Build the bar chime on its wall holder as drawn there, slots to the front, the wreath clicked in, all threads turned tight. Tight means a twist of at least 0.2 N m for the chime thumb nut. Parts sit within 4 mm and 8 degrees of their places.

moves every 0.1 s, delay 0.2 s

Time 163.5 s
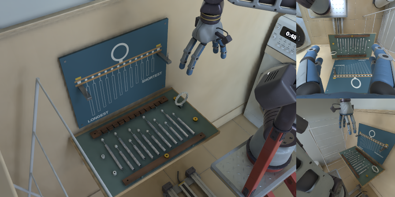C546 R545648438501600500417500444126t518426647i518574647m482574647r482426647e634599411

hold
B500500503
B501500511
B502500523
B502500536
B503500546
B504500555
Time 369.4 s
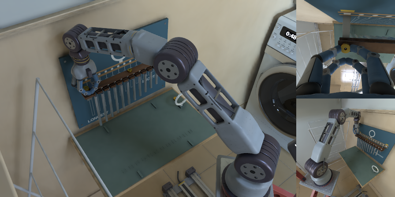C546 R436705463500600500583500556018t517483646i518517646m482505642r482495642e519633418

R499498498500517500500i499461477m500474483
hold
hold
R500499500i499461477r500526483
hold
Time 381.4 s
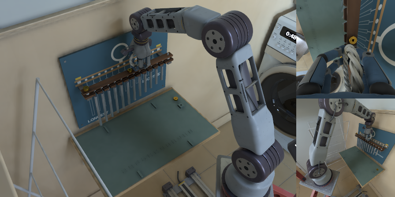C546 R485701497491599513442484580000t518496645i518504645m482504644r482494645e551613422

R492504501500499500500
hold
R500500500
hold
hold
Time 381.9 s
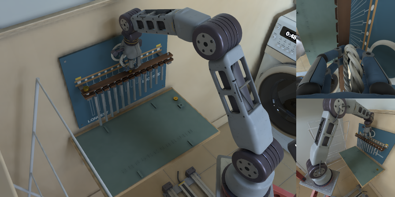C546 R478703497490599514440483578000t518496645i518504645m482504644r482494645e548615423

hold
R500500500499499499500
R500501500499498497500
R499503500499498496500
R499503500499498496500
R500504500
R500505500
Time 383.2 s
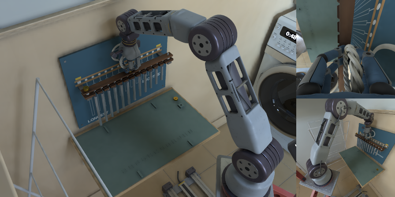C546 R478705497495599512437488577000t518496645i518504645m482504644r482494645e545617425

Rt501484502i500515502m500515503r500487502
Rt500485501i500516502m500516502r500485502
R500500500499500499500t500488501m500513502
R500500500497500498500t500491501r500494501
R500499501494500497500t500498501
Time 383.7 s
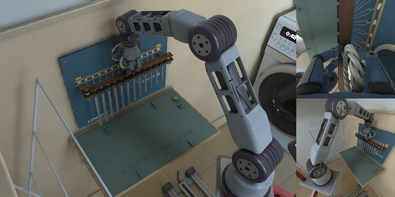C546 R478705497495599512437488577019t518483646i518517646m482517646r482483646e545617425

R501498501492500497500
R500499501492500497500
R500501500
R500505500
R501507500
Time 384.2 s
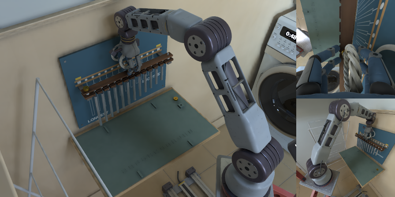C546 R478705497500600501437499577026t518479647i518521647m482521646r482479646e542622430

R500510500
R500510500
R500512501
hold
hold
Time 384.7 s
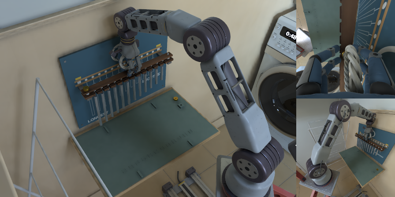C546 R478706497499600501437499577026t518479647i518521647m482521646r482479647e542622429

R500508500t500502500i500499500m500499500r500502500
R500506500t500506500i500496500m500496500r500505500
R500503501
R501500501t500506500i500495500m500496500r500499500
R501499501t500506500i500500501m500496500r500499500
R500498501t500506500i500500499m500496501r500498500
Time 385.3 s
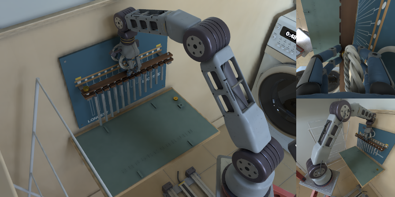C546 R478706497500600501437499577019t518484647i518519647m482517646r482482647e542622429

Rt500506500i500501500m500496501
Rt500506500m500495500
Rt500505500m500494500
Rm500494500
Rm500494500
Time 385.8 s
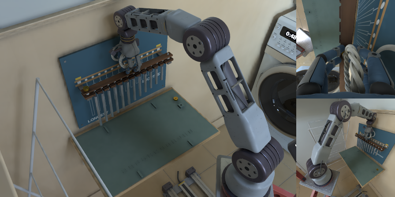C546 R478705497500600501437499578010t518493647i518519647m482512647r482480647e542622430

Rt500503499i500496499m500497499r500503499
Rt500506497i500491497m500493496r500509497
Rt500500499i500497500m500498500r500503500
Rt500498501i500496501r500503501
Rr500502501
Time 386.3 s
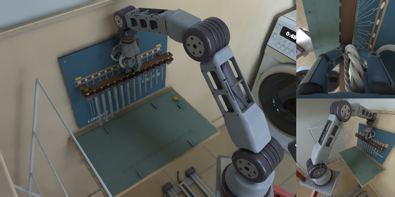C546 R478705497500600501437499578000t518499645i518514645m482503645r482485645e542622430

Ri500495500r500504500
Ri500494500r500505500
R500500500i500494500
R500498500i500494500r500504501
R500495500r500505500
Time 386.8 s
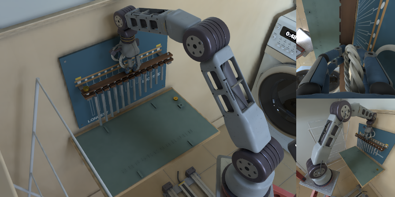C546 R478705497500600501437499578000t518496647i518510647m482504647r482489646e542622430

R500493500r500506500
R500493500t500503498i500495497m500497498r500504498
R500496500t500508496i500488494m500490495r500509495
Rt500514493i500480489m500481490r500517490
Rt500524486i500467479m500467479r500530481
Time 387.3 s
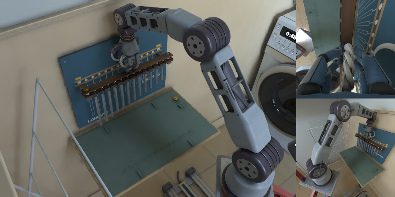C546 R478702497500600500437500578000t518495647i518507647m482505647r482493647e542621430

Rm500471481
hold
Rt500519489i500472483m500473483r500525486
Rt500516492i500477487m500478487r500520489
R500500500500498499500
R500501500501497499500
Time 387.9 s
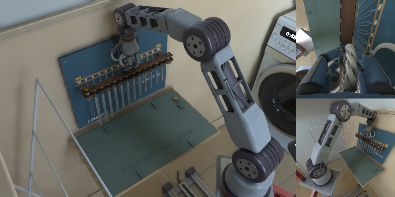C546 R478702497500600500437500578000t518497646i518505646m482502647r482495645e542621429

R500502499502496499500
R500503499502496500500t500516491
R500504500502497500500m500477486
R500504500
R500503500
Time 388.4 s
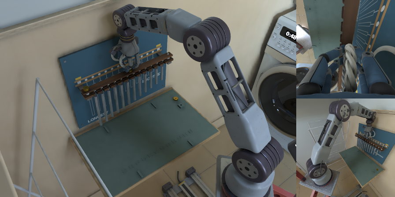C546 R478704497501600503432498573000t518497647i518505646m482502647r482495645e542621429

hold
R500500500
hold
Rt500511494i500482491m500484491r500515493
R500502500t500503498i500494497m500496497r500504498
R500505500t500497500i500502500m500504500r500496501
R500507500t500496500i500503500m500507502r500493502
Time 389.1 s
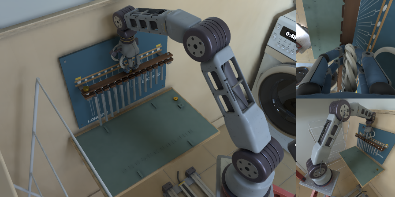C546 R478704497501600503432498573000t518496647i518506647m482501646r482496645e542621429

R500508500m500507501r500493501
R500511500t500495499i500505499m500507500r500493500
R500514500t500491500i500508500m500509500r500491500
R500516500t500486500i500511500m500511500r500489500
R501518500t500485500i500510500m500510500r500490500
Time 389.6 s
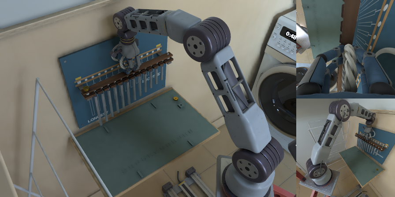C546 R478705497500600504432497573004t518491646i518510646m482509646r482487646e542621429

Rt500486501i500508501
Rt500498500i500507501r500494501
Rt500503500r500497501
Ri500501500r500501500
Rt500500501i500498500m500499500
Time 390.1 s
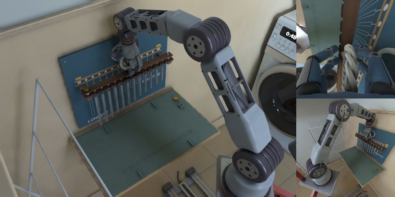C546 R478706497500600504432497573030t518476646i518522647m482521646r482476646e542621429

R501514500t500502500i500495500m500495500r500505500
R501511500t500504500i500495500
R501508500t500505500i500495500m500495500r500504500
R501504500t500505500i500495500m500495500r500505500
R501501500t500505500i500499499m500495500r500505500
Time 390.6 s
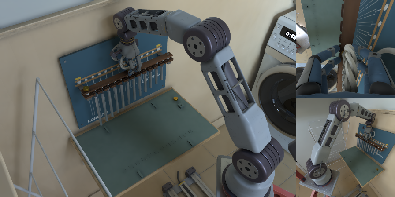C546 R478706497501600504432497573023t518481646i518519647m482517646r482480647e542621429

R501499500t500505500m500495500r500505500
R500499500t500505500i500499499m500495500r500505500
Rt500505500m500495500r500505500
R500500501t500505500m500495500r500505500
Rt500505500m500495500r500505500
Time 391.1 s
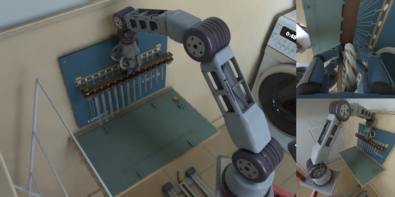C546 R478705497501600504432498573014t518488646i518518646m482510647r482487647e542621429

R500500500t500505500r500505500
Rr500505500
Rt500502499i500496499m500496498r500504498
Rt500505498i500490498m500490496r500509496
Rt500506497i500488497m500488495r500511495
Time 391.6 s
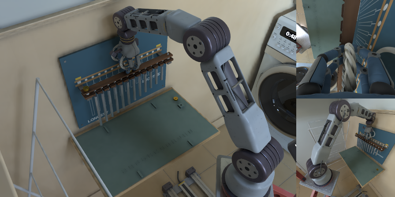C546 R479705497501600503432498573007t518495647i518518647m482506647r482492647e542621429

Ri500491497m500488495
Ri500495498m500489495
Rt500499499i500500499m500497497r500504497
R500501500t500488500i500508501m500510499r500492499
Rt500482501i500512502m500519500r500484500
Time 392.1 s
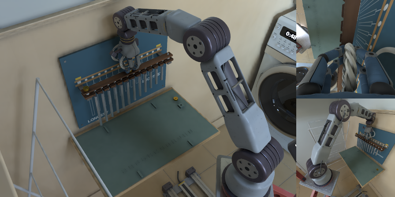C546 R479705497501600503432498573000t518496646i518510645m482504647r482493647e542621429

R500501500t500483501i500512502m500518501r500484501
Rt500491501
Rr500496500
hold
Rm500499500r500501500
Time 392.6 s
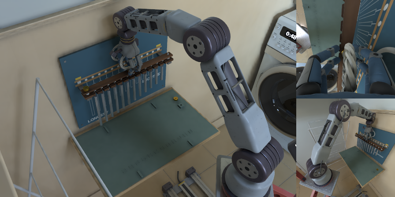C546 R479705497501600503432498573030t518477647i518523647m482524647r482476646e542621429

Rm500499500
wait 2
R500499500
R500493500
R500484500
R500470500
R500460500
R500454500
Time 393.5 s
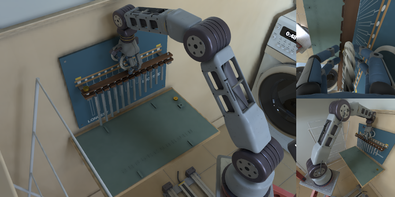C546 R479701497501600503432498573030t518477647i518523647m482523647r482477647e543620428

R501455500
R504461500
R510471502
R525486505
R540500507500499500500
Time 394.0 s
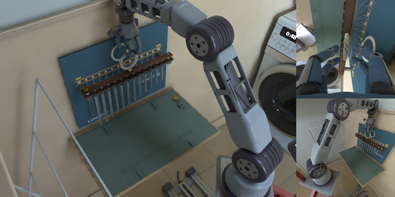C546 R480678497501600504432498573030t518477647i518523647m482523647r482477647e545618427

R548513508500497500500
R549522508499495500500
R547530507499495500500
R544536506500496500500
R540541505500496500500
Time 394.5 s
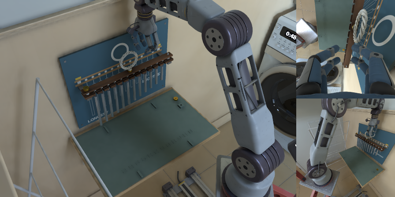C546 R501683501500600503428498570030t518477647i518523647m482523647r482477647e558611423

R538542506500495500500
R536544506500495500500
R535545506499495500500
R533546507499496500500
R531547509500496500500
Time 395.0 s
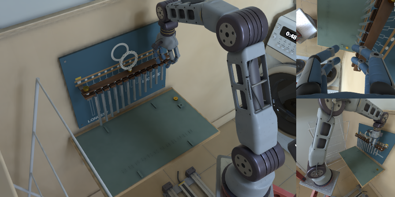C546 R522705504499600502423498564030t518477647i518523647m482523647r482477647e565610425

R528547512500495500500
R526547516500495500500
R523548521500495500500
R521546526500496500500
R517546530500496500500
